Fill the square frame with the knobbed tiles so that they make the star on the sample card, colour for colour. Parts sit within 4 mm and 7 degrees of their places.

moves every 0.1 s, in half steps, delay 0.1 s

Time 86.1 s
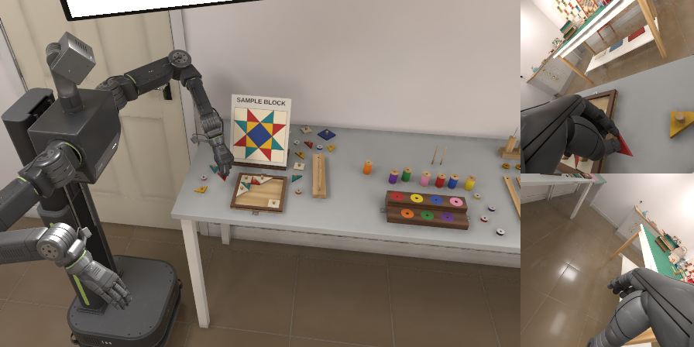C540 R401746419500600500593500464081t513490603i518589604m503590605r489590602l476588586e307719439 L462783582500600500448501585004t513469605i521454606m505451606r492466550l482466545e417709662

L603468431500496500500
L614480423500494500500
L620492418500494500500
L618504420501494498500e560530380
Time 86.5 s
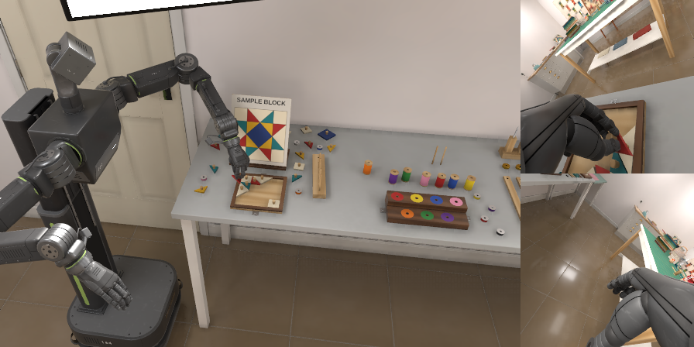C540 R401746419500600500593500464081t513490603i518589604m503590605r489590602l476588586e307719439 L480779570499600500446499584004t513469605i521454606m505451606r492465550l482466545e428709647

L610512423499494497500e551540381
L595522434e536546392
L574528450499496497500e527544405
L550532466e515544430
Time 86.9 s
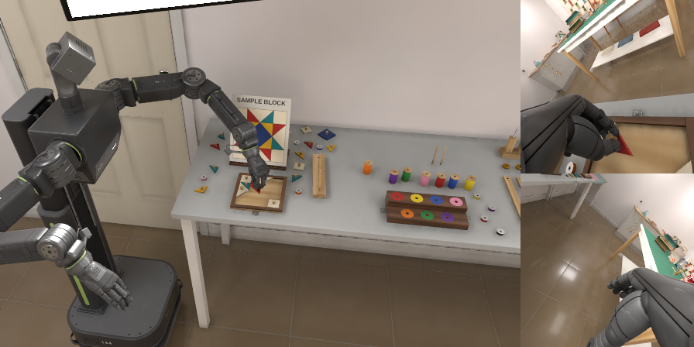C540 R401746419500600500593500464081t513490603i518589604m503590605r489590602l476588586e307719439 L496782559499600500444499583004t513469605i521454606m505451606r492465550l482466545e435715629

L529528481e507532455
L513522494
L504514500499498497500
hold
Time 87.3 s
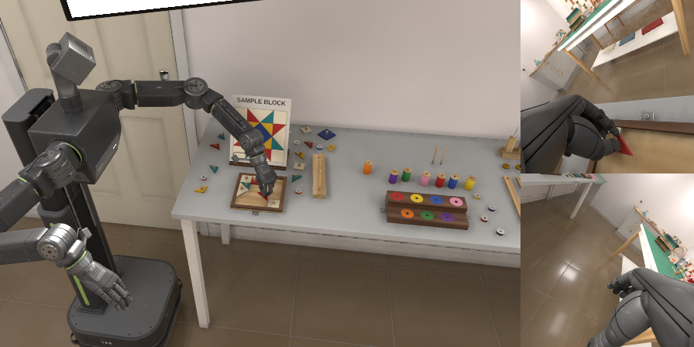C540 R401746419500600500593500464081t513490603i518589604m503590605r489590602l476588586e307720439 L500786556500600500443500582004t513469605i521454606m505451606r492465550l482466545e435719624

hold
hold
hold
L496506505501508498500
L495514507499512497500
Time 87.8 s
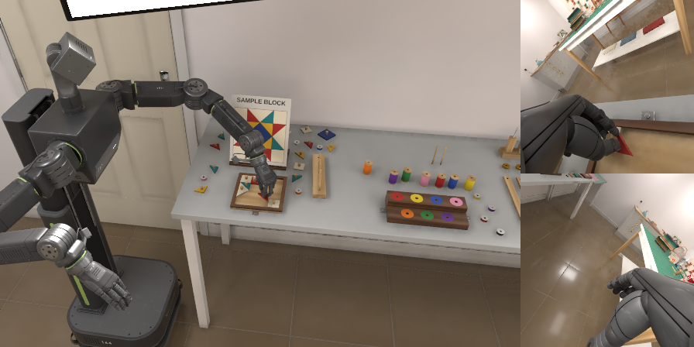C540 R401746419500600500593500464081t513490603i518589604m503590605r489590602l476588586e307720439 L500786556500600500443500582004t513469605i521454606m505451606r492465550l482466545e435720623

L495524507500512500500
L496528505
L499526502500504500500
L497524501
